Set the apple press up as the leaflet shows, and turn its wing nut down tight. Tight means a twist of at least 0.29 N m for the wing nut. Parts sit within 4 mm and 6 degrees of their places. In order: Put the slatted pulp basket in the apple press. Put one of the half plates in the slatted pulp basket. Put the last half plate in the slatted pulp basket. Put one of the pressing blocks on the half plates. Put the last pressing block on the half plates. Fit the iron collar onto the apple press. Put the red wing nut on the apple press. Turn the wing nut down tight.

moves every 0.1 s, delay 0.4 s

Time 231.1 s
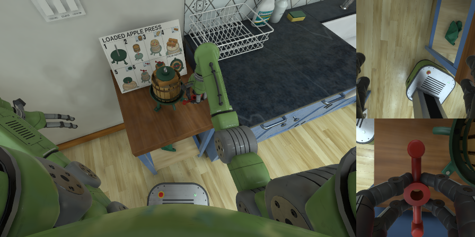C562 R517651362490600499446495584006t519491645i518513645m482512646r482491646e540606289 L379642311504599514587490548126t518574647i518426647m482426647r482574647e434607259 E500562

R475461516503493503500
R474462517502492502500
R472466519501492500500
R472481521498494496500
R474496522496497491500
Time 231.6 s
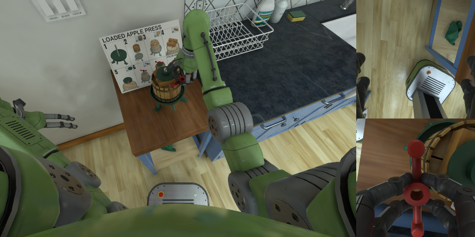C562 R502630372485599502435489575006t519491645i518513645m482512646r482491646e533593300 L379642311504599515587490548126t518574647i518426647m482426647r482574647e434607258 E500562

R479503517499498490500
R485504511502499493500
R494502504503500497500
R501499500
hold
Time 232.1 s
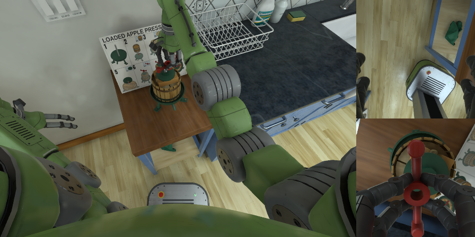C562 R488623382495600496427499568006t519491645i518513645m482512646r482491646e521575315 L379642311503599514587490548126t518574647i518426647m482426647r482574647e435607258 E500562

R502499499501500500500
hold
R500500499
R500503498
R501506498499501500500
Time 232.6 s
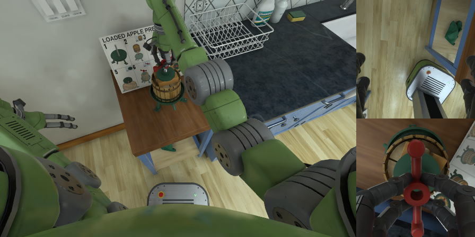C562 R486623384498600499427500568006t519491645i518513645m482512646r482491646e518575316 L379642311504599515587490548126t518574647i518426647m482426647r482574647e434607258 E500562

R502506498
R502504498
R502504498
R501503499r501537476
R500503499500505500500
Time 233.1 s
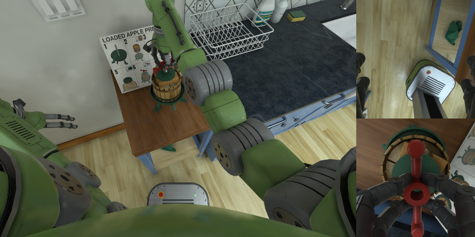C562 R486626384499600498427501569006t519491645i518513645m482512646r482491646e518576316 L379642311504599515587490548126t518574647i518426647m482426647r482574647e435607258 E500562

R500503499500512500500e500502500
R500503499500518500500
R500503499500523500500
R500503499500525500500
R500503499500524500500
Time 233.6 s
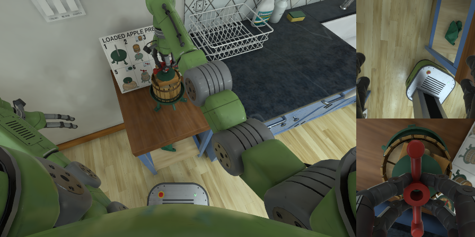C562 R485627385498600498433500574006t519491645i518512645m482512646r482491646e518577316 L379642312504599515587490548126t518574647i518426647m482426647r482574647e434607259 E500562

R500503499500519499500
R500502499500513499500
R500502500500507500500
hold
hold
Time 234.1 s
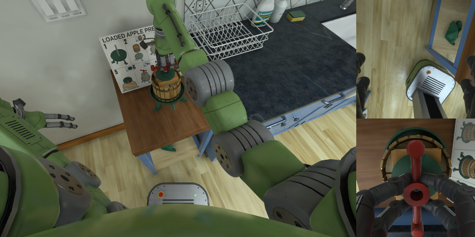C562 R485627385497600499469500595006t519491645i518512645m482512646r482491646e518575316 L379642312504599515587490548126t518574647i518426647m482426647r482574647e434607259 E500562

hold
R500503499t499517491i501477488m501474486r501527484
Rt499501501i501490498m501488496r501513495
Rt499469508i500525508m500521506r500479505
Rt500447505i500546507m500550504r500450504
R500504499499500499500t500444499i500550503m500551502r500447502
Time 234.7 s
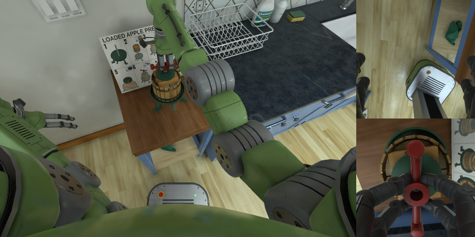C562 R485627385497600500474500597006t519491645i518512645m482512646r482491646e519575315 L379642312504599515587490548126t518574647i518426647m482426647r482574647e434607259 E500562

R501500499t500465495i500537496m500537497r500461497e499501501
Rt500483495i500524494m500524494r500475494e500503500
Rt500494498
Rt500497499
hold
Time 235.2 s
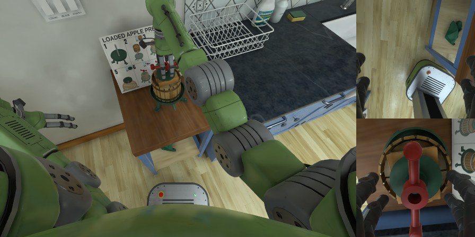C562 R485628384498600499475501597111t518432649i518560651m482560651r482440651e519575315 L379642311504599514587490548126t518574647i518426647m482426647r482574647e435607258 E500562

hold
R498499499501501501500
R495498498501503503500
R495496499503507505500
R496495501504510506500
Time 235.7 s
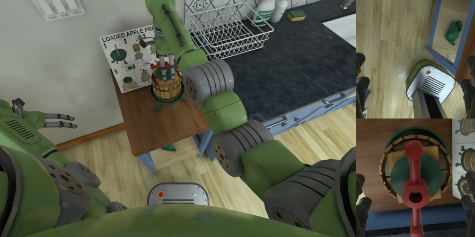C562 R485627384498600499475500597126t518426647i518573647m482574646r482427647e519575315 L379641311504599515587490548126t518574647i518426647m482426647r482574647e435607259 E500562

R499495503505512508500
R502494505506514510500
R504494505506515510500
R505495504506515509500
R506496504506515509500
